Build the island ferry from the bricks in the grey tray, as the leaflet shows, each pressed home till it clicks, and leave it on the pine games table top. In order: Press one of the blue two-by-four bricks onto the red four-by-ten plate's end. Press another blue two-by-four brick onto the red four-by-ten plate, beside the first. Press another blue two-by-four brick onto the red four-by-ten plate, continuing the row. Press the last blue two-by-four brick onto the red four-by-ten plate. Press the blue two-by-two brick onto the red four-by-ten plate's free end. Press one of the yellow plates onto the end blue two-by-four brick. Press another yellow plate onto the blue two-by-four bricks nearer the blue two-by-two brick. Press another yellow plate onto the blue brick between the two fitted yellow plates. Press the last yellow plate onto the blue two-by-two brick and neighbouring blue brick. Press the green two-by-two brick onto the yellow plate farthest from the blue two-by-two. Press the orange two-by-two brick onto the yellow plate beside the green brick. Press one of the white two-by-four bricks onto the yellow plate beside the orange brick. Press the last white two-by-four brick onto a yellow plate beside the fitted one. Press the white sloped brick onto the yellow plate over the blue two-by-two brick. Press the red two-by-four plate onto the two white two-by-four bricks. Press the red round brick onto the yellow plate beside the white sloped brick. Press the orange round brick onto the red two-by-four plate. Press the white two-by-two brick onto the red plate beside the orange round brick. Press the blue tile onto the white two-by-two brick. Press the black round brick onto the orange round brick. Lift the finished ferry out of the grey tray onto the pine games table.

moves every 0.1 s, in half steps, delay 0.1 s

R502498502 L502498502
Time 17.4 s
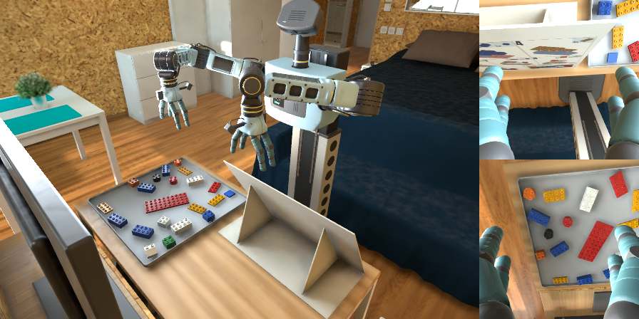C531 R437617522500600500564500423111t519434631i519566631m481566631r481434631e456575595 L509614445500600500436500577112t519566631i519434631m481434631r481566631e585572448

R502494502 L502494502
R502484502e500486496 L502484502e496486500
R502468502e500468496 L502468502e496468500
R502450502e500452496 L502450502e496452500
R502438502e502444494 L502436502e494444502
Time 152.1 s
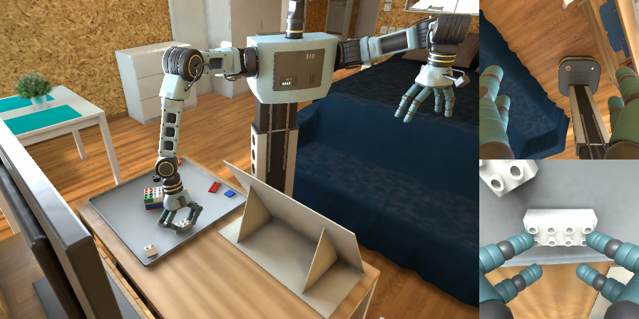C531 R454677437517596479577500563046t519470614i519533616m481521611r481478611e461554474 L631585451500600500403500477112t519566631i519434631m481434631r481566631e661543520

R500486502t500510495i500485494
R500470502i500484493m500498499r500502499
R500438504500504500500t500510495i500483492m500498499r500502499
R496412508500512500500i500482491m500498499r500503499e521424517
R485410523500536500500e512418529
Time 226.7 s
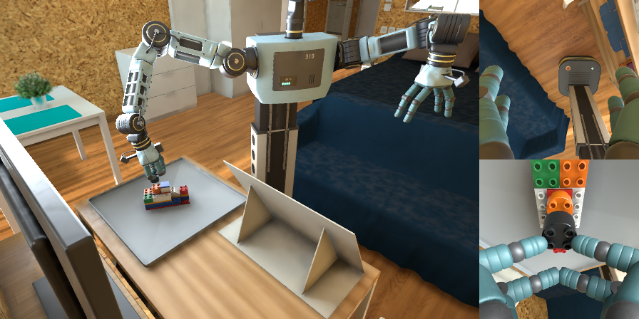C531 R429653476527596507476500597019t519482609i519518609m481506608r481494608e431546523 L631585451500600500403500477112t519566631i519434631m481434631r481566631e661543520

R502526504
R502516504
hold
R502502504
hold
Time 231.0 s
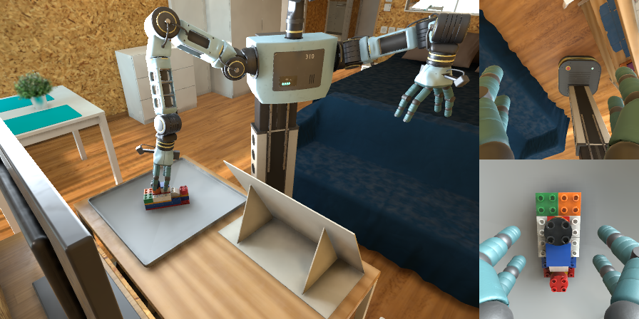C531 R428656476475597494478500597079t519452631i519548631m481547631r481453631e441532509 L631585451500600500403500477112t519566631i519434631m481434631r481566631e661543520

R502526500
R500542502e479542489
R500556502
R500564504
R502564502500500500500
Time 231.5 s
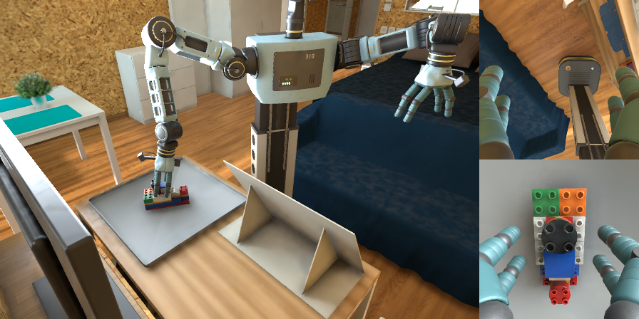C531 R428666476475597494478500597079t519452631i519548631m481547631r481453631e437542508 L631585451500600500403500477112t519566631i519434631m481434631r481566631e661543520

R502552502
R502538502
R502520502
hold
hold
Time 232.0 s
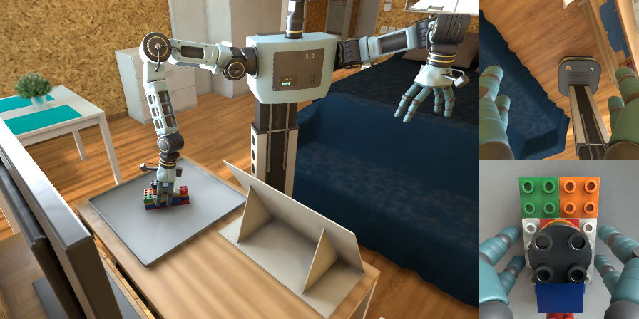C531 R428674476475597494478500597079t519452631i519548631m481547631r481453631e433550508 L631585451500600500403500477112t519566631i519434631m481434631r481566631e661543520

R500498502
hold
Rt500504499i500495498m500495498r500505497
Rt500511489i500487486m500488486r500514486
Rt500513486i500485485m500486485r500517483
Rt500514485i500487486m500487486r500513487
Rt500505502i500492503m500492503r500507503
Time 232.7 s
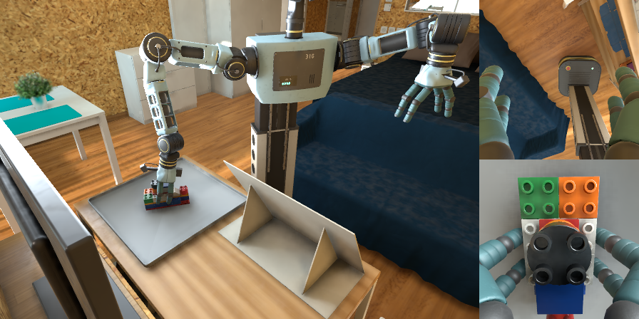C531 R428674476475597494478500597059t519463620i519538620m481538620r481463619e433550509 L631585451500600500403500477112t519566631i519434631m481434631r481566631e661543520

Rt500511506i500480503m500480503r500518503
Rt500519502i500467496m500467496r500531496
Rt500521497i500466491m500466491r500533491
R502496502
R502490502t500521495r500533489
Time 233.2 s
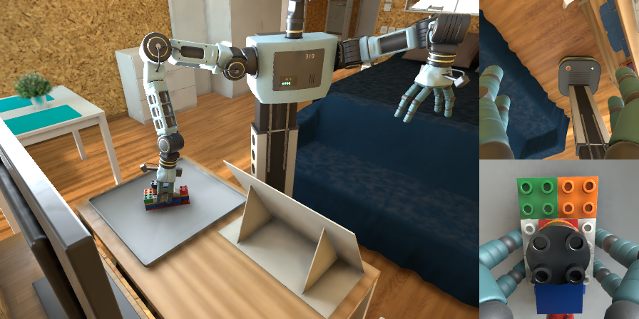C531 R428674476475597494478500597057t518463625i519536625m481536625r481463625e433550508 L631585451500600500403500477112t519566631i519434631m481434631r481566631e661543520

R504476498
R508456492500498500500
R515440479
R531446448500494500500e517472487
R545466419500490500500
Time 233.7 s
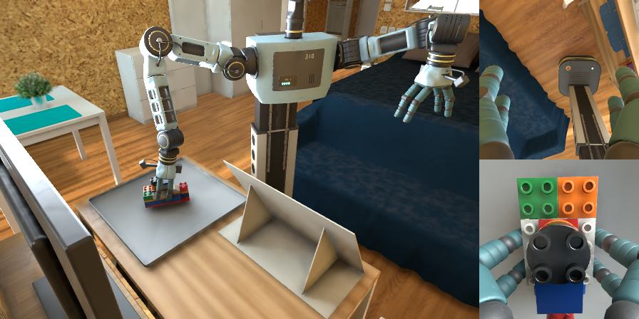C531 R429666473475597494477500597057t518463625i519536625m481537625r481463625e436543508 L631585451500600500403500477112t519566631i519434631m481434631r481566631e661543520

R558486398500486500500
R560496392500486500500
R553498405498488500500
R545498421498490498500
R532496434498492500500
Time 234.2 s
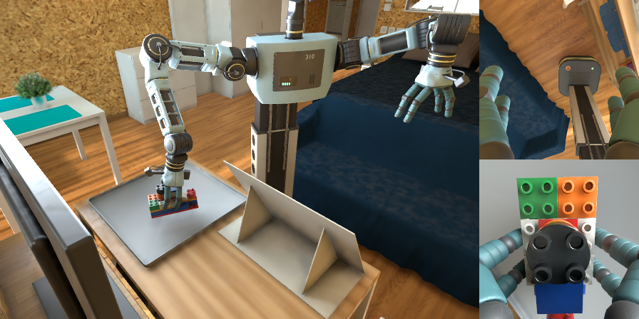C531 R441664452475597492468499595057t518463625i519536625m481536625r481463625e433558506 L630585451500600500403500477112t519566631i519434631m481434631r481566631e661543521

R530496432498494500500e489698553
R537498418498492500500
R558500400498488500500
R573502386498484500500
R573498382496484502500
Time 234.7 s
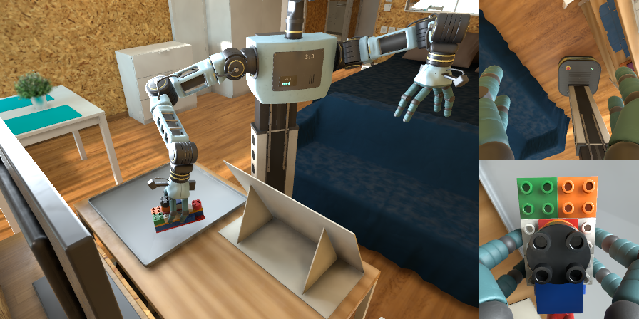C531 R449664434477597491462499592057t518463625i519536625m481537625r481463625e438597508 L630585452500600500403500477112t519566631i519434631m481434631r481566631e661543520

R569496384496486502500
R562500394496486502500
R553508411496488502500
R540522432496490502500
R527534454
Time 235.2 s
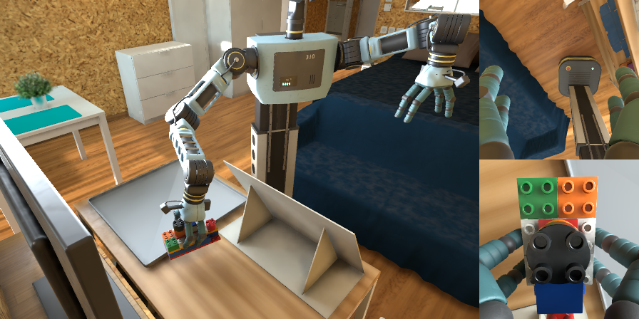C531 R463666410478597489453499588057t518463625i519536625m481537625r481463625e456606490 L631585451500600500403500477112t519566631i519434631m481434631r481566631e661543521

R516540473496496502500
R507538488
R504528496
R500520502
R500512502
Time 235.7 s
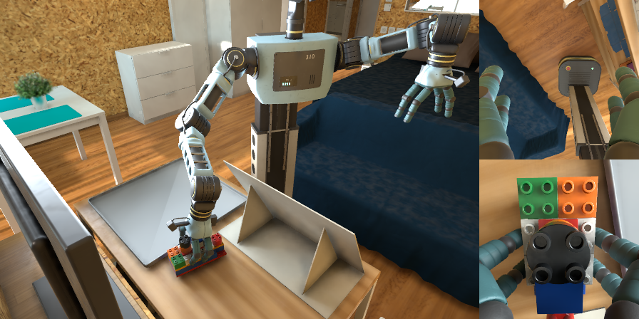C531 R465674406477597488451499587057t518463625i519536625m481537625r481463625e461608487 L631585451500600500403500477112t519566631i519434631m481434631r481566631e661543521

hold
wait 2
Rt500517497i500473493m500473493r500527493
R500498502t500507499i500489498m500489498r500511498
R500494502t500499502i500501502m500501502r500499502
R502486502t500497506i500503506m500503506r500497506
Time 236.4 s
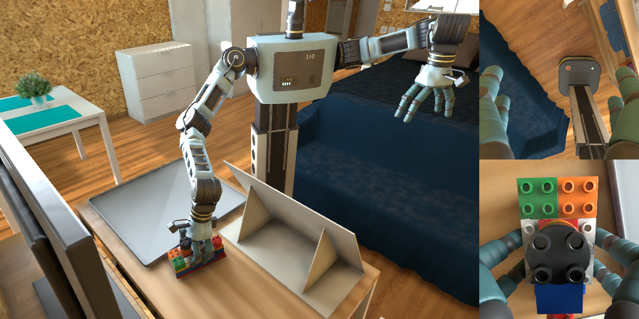C531 R465675406477597488451500587058t518463625i519537625m481537625r481463625e461608487 L631585451500600500403500477112t519566631i519434631m481434631r481566631e661543521

R506466506t500496506i500504506m500504506r500496507
R513444509t500489504i500512505m500512505r500488505
R519414515t500489501i500511502m500511502e480488505
R519392521m500508500r500492500
R498384538502500496500i500504499
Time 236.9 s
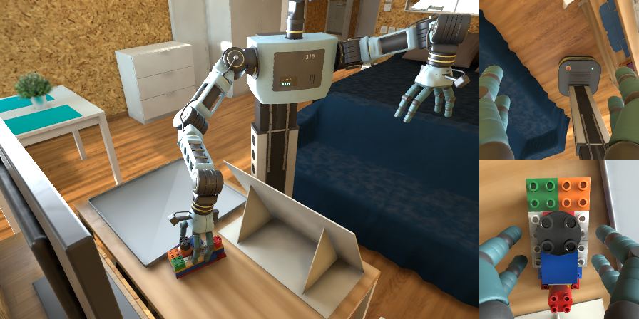C531 R467664408477596487451500587082t518450632i519549632m481549632r481451632e457605489 L631585451500600500403500477112t519566631i519434631m481434631r481566631e661543521

R469392558504500494500m500502499r500498499
R436408576507500490500
R421424583509500489500r500499500
R420438577509500489500
R432448564508500492500e443442555
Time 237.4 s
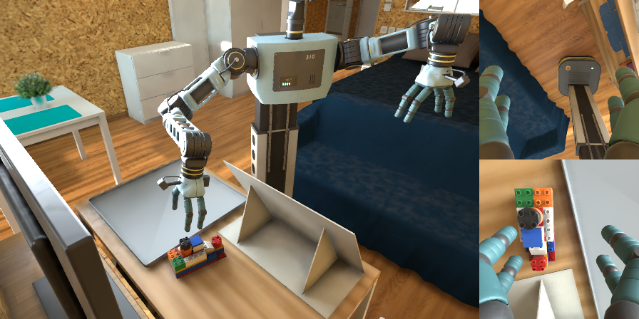C531 R458644421482598489451501587087t518449631i519552631m481552631r481448631e440595501 L631585451500600500403500477112t519566631i519434631m481434631r481566631e661543521

R451462547506500494500e462454540
R468474532
R485486519
hold
R498496506
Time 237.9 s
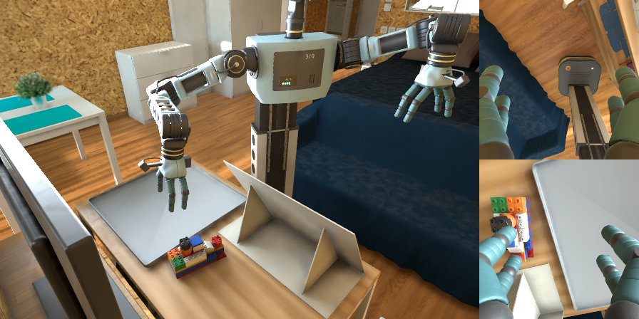C531 R449637429486599492451500587087t518449631i519552631m481552631r481448631e435587507 L631585451500600500403500477112t519566631i519434631m481434631r481566631e661543521

hold
hold
hold
hold
R502498504
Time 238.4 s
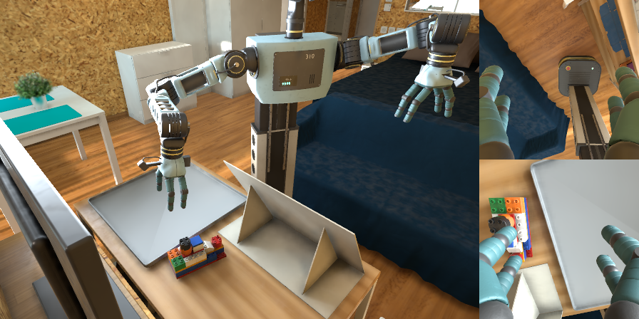C531 R449637429486599492451500587087t518449631i519552631m481552631r481448631e435587507 L631585451500600500403500477112t519566631i519434631m481434631r481566631e661543521

hold
hold
hold
hold
hold
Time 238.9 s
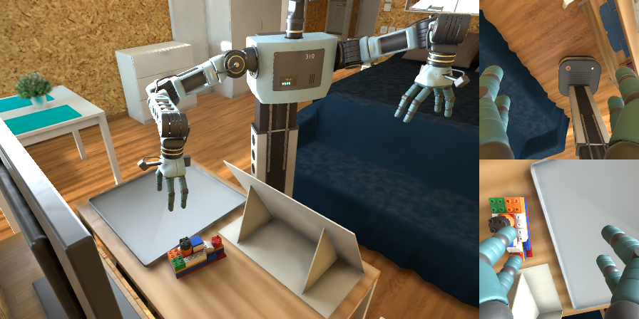C531 R449637429486599492451500587087t518449631i519552631m481552631r481448631e435587507 L631585451500600500403500477112t519566631i519434631m481434631r481566631e661543521

done
